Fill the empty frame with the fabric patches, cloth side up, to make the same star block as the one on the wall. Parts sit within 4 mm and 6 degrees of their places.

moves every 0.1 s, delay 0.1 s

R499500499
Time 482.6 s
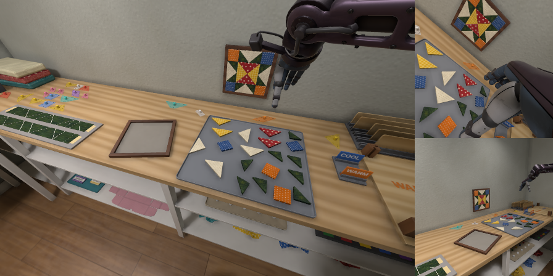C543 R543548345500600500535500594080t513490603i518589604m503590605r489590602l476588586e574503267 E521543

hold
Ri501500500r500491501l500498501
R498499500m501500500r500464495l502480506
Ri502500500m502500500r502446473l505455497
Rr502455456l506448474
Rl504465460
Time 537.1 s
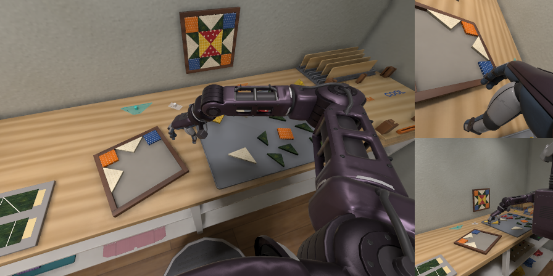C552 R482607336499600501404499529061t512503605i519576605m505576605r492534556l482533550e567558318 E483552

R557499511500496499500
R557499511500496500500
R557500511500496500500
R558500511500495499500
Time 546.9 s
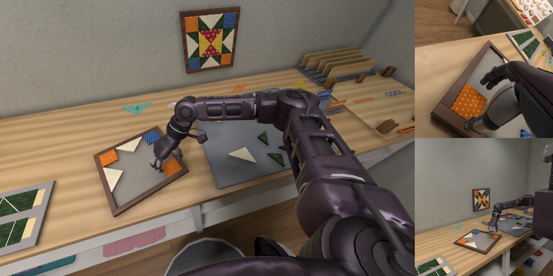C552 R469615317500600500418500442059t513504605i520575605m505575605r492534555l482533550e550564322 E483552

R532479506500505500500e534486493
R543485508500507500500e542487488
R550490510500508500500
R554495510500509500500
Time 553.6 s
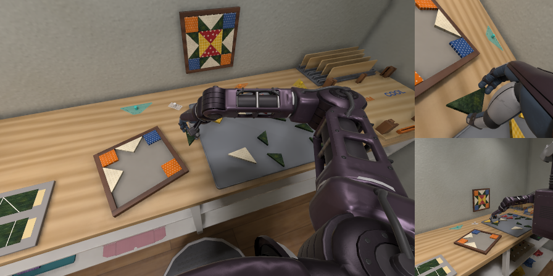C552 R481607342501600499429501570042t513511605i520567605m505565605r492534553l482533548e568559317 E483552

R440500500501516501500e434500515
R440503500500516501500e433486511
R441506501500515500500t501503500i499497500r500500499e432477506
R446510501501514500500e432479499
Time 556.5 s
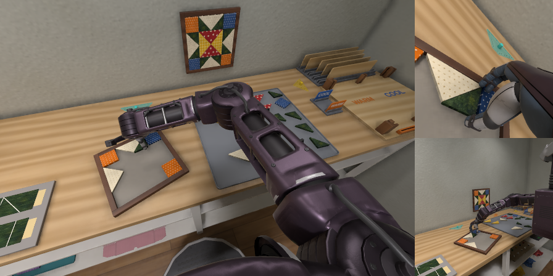C552 R438620343500600501461500592051t513507605i520571606m505569605r492534552l482533548e514559321 E483552

Rt499500500
Rr500500502l500500501
R500498499502500501500l500500501
R500494498505500502500
R497493495507500503500
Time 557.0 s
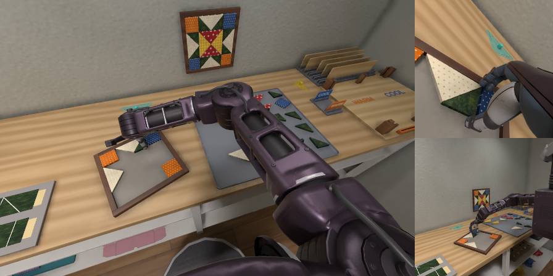C552 R438620343500600501461499592053t513506605i520572606m505572605r492534555l482533549e514559321 E483552

R491495491508500504500
R490501490507500503500
R494506493
R498507498
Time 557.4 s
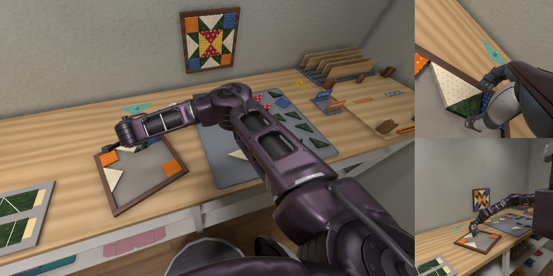C552 R436619341495599511461488591053t513506605i520572606m505572605r492534555l482533550e513560320 E483552

R499504502
R499501504
R498499505
hold
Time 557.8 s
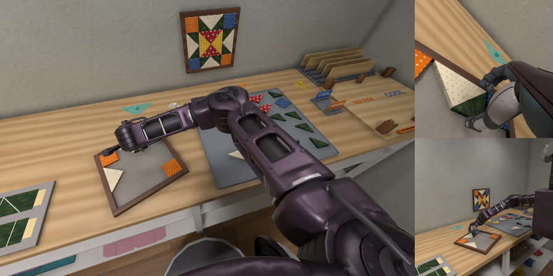C552 R435621342495599512461487591053t513506605i520572606m505572605r492534555l482533550e512561320 E483552

R499499501
hold
hold
hold
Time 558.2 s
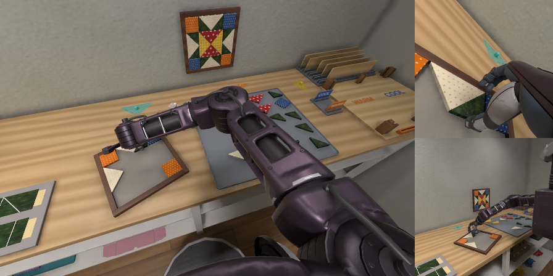C552 R435620343495599512461487591053t513506605i520572606m505572605r492534555l482533550e512561320 E483552

R500493500494500497500t500503500i500496500m500495500
R500486501488500495500e497484501
R505479502490501496500
R513475503496502498500t500503500i500498500
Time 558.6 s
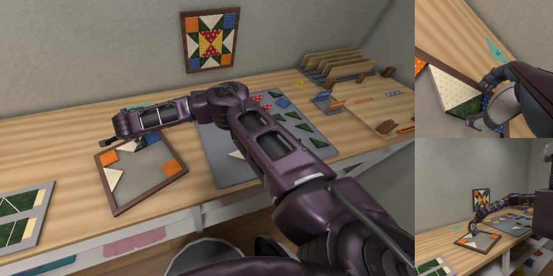C552 R435617343499600502461498592047t513509605i520568606m505568605r492534555l482533550e511558320 E483552

R526477505499504499500t500499500i500500499
R538481508500506500500t500502500i500498500m500498500e532480509
R547487511500507500500i500499500m501500500
R553492512500508500500i500498500m500499500
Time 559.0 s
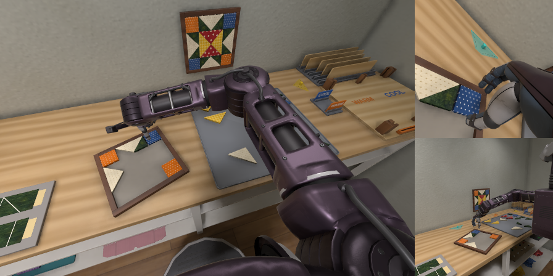C552 R447609346500600501467499594044t513510605i520567605m505566605r492534555l482533550e520551323 E483552

R556496513500509500500t500500499i499500500
R555498513500509500500t500501500m500501500
R555500513500510499500i500501500m500501500
R556500513499510499500t500501500
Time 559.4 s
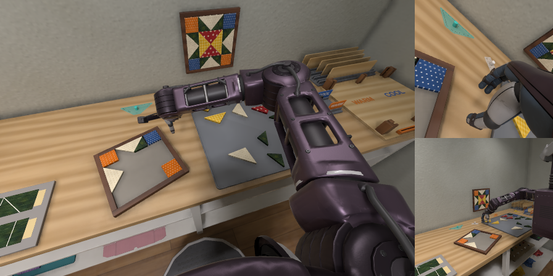C552 R469607352499600501479499598043t513511605i519566605m505567605r492534555l482533550e539549324 E483552

R555500513500509499500
R555499513500509500500
R555500513500509500500
R556499513500509499500
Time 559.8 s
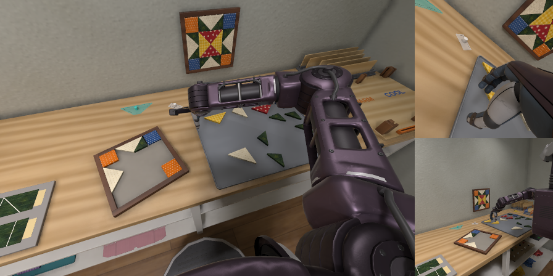C552 R492607358500600500492500600042t513512605i520567605m505567605r492534555l482533550e558550321 E483552

R555499513500509499500
R555499513500509500500
R555500513500509500500
R556500513500509499500
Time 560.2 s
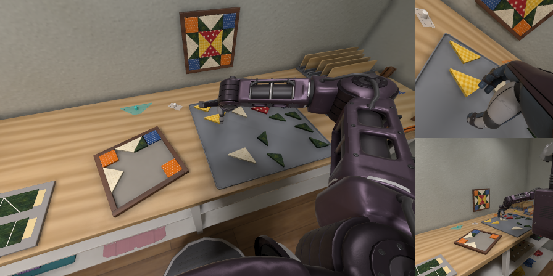C552 R515607364500600500504500600042t513512604i520567605m505567605r492534555l482533550e574550315 E483552

R555500513500509499500
R556499513500509500500
R555499513500509500500
R556499513500510499500
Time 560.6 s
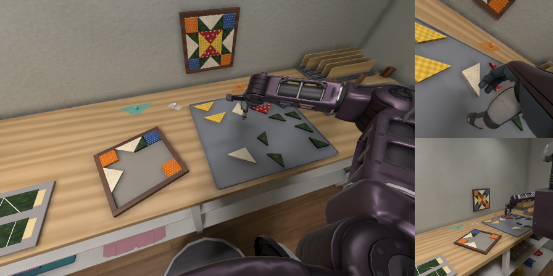C552 R538608369500600500517500599042t513512604i520567605m505567605r492534555l482533550e586551306 E483552

R555499513500509499500
R555499513501509500500
R555500513501509500500
R555500513500509500500
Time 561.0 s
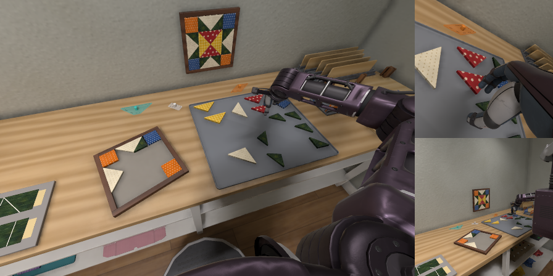C552 R561608375500600500530500596042t513512604i520567605m505567605r492534555l482533550e593552299 E483552

R555503514500509499500
R554507513500509499500
R549511512501508499500
R542514510501507500500
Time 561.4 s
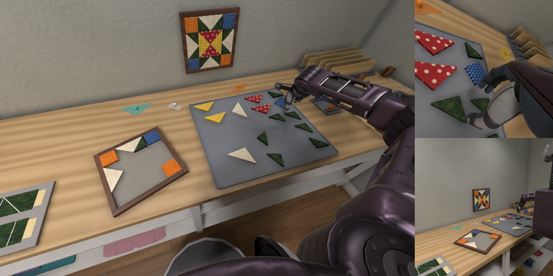C552 R583610381500600499541501591042t513512604i520567605m505567605r492534555l482533550e595553296 E483552

R531519507501506500500e494495509
R521520504500504499500e491487512
R510511502
R503504500
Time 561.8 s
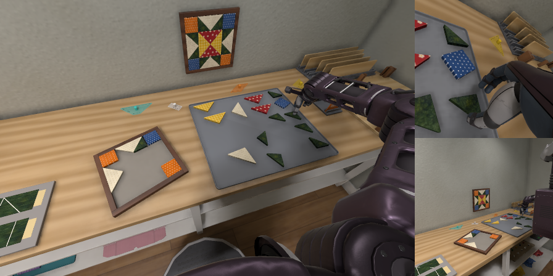C552 R595617384500600500548500588042t513512604i520567605m505567605r492534555l482533550e593551299 E483552

hold
hold
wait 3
R498499499
hold
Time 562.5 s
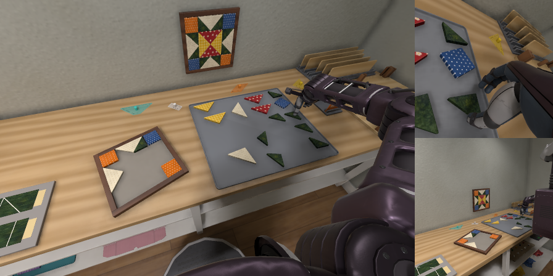C552 R595618384501600500548500588042t513512604i520567605m505567605r492534555l482533550e592551300 E483552

hold
hold
R499504500501500501500
R499509500
R499511500
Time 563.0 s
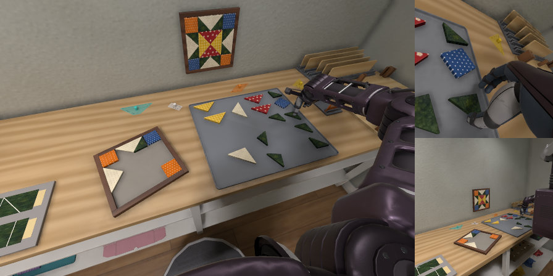C552 R595618384500600500548500588042t513512604i520567605m505567605r492534555l482533550e592551300 E483552

R499509500
R499506500
R499503499t500505500i500495500m500495500
R499501499
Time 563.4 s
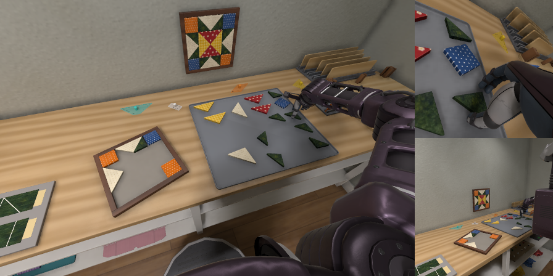C552 R595623385500600500548500588042t513512604i520567605m505567605r492534555l482533550e591553301 E483552

Rt500505500i500495500m500495500
R499500499t500504500i500495500m500495500
Rt500504500
Rt500504499m500498499
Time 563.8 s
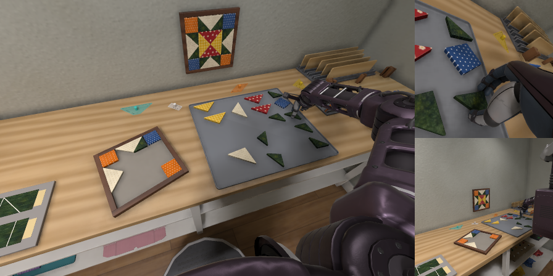C552 R595623385500600500548500588032t513517605i520561605m505562605r492534555l482533550e591553301 E483552

R499498499r500500498l501500498
R499488499t500505499i499497499m500497499
R500479499r500500497
R499483498l500500498
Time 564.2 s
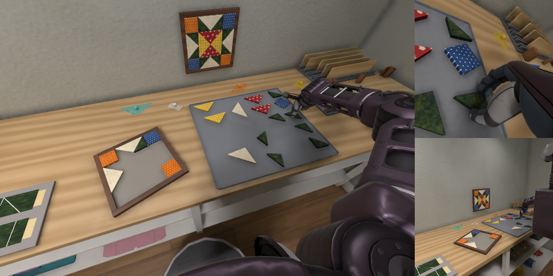C552 R595622384500600500548500588030t513518604i520560605m505561605r492534554l482533548e591552301 E483552

R499492499i500498500
hold
hold
Rr500501499
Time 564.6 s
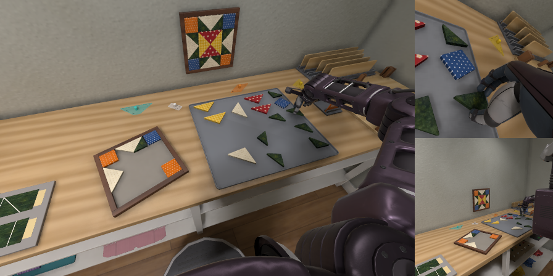C552 R595617385500600500548500588029t513518604i520559605m505560605r492534552l482533546e593551300 E483552

R496494498
R490484497
R479477496500499500500
R467478494500497500500
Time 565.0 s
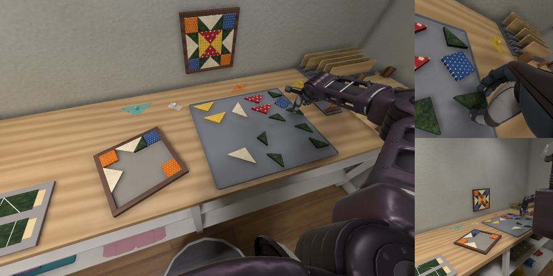C552 R593615384500600501548500588029t513518604i520559605m505560605r492535551l482533546e593550299 E483552

R457484492500497500500
R450490491500497500500e495492504
R446494491500496500500
R444497491500496500500
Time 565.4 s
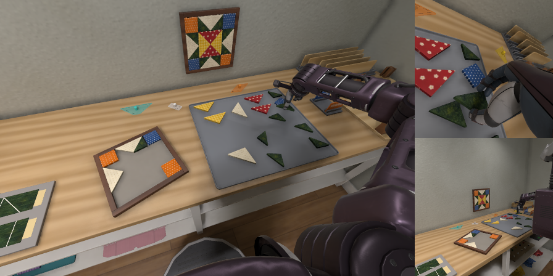C552 R578608382500600501544499590029t513518604i520559605m505560605r492535551l482533546e593547299 E483552

R444499490500496500500
R444500490500496500500
R443499490499496500500e479494518
R444499490499496500500
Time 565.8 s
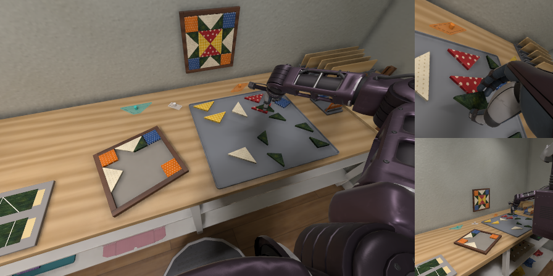C552 R555607378500600501539499592029t513518604i520559605m505560605r492535551l482533546e588545304 E483552

R444499490500496501500
R445500490500496501500
R444500490500496500500
R445499490500497500500e466496519
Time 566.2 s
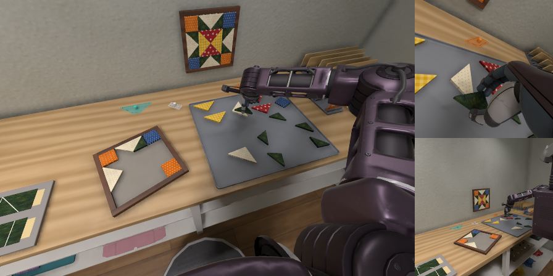C552 R533606374500600501534500594029t513518604i520559605m505560605r492535551l482533546e578543312 E483552

R444499490500496500500e461488518
R444500489500496500500e459487516
R445499490500496500500e455487514
R445499490500497500500e455489511
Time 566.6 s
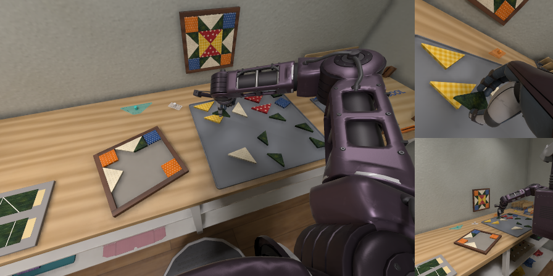C552 R510607370500600501529499596029t513518604i520559605m505560605r492535551l482533546e562541319 E483552

R444499490500496500500e450490509
R444499489500496500500e452491505
R444499489500496501500e452496503
R445501490500496500500e453504501
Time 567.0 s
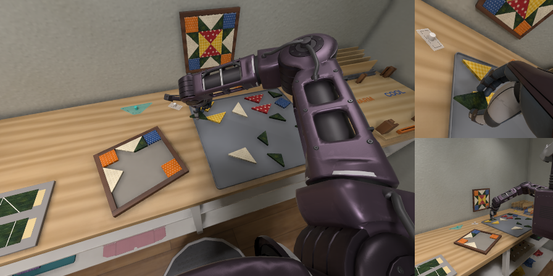C552 R488607366500600500524500597029t513518604i520559605m505560605r492535551l482533546e542537323 E483552

R447502490500496500500e456508499
R452504491e460508496
R462505492501498501500
R473506494501498500500
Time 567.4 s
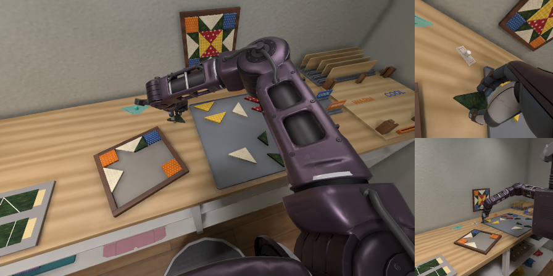C552 R467608363500600500520500598029t513518604i520559605m505560605r492535551l482533546e524539323 E483552

R485504497
R494502498
R499500499500500501500
hold
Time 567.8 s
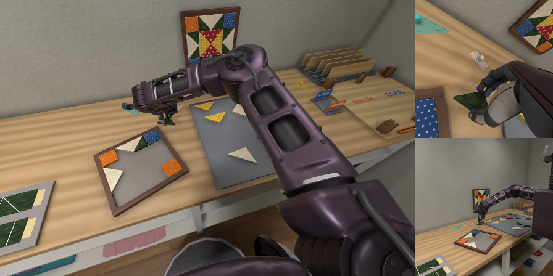C552 R460610361500600500518500598029t513518604i520559605m505560605r492535551l482533546e517541322 E483552

hold
hold
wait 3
B498502500
R500500499 B494510500
